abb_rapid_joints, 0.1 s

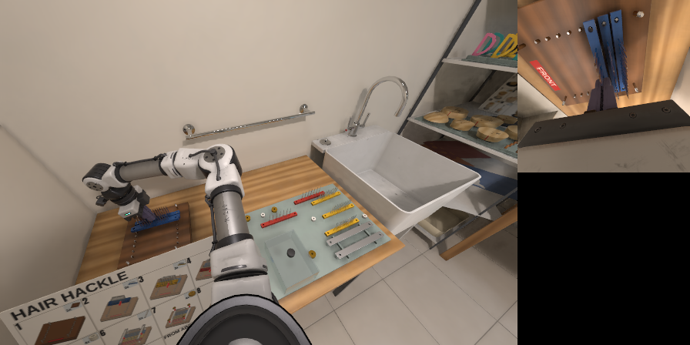R joints 3 98 -102 85 96 -90 -18, 698 316 861, 3 -20 -98, 99 16 0, 2. Torso joints 619. Base. Camera 253 -15 1418, 74 -14 -66, -18 -98 0
MoveAbsJ [2.9,98.2,-102.0,85.3,95.6,-89.9,-18.5], vmax, fine, tool0;
g_MoveTo 2.0;
Set_torso [619.0];
Set_base [0.0,0.0,0.0];

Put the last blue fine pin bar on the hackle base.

MoveAbsJ [2.9,98.0,-102.1,85.2,95.4,-89.8,-18.4], vmax, fine, tool0;
g_MoveTo 0.2;
Set_base [-0.1,-0.1,0.0];
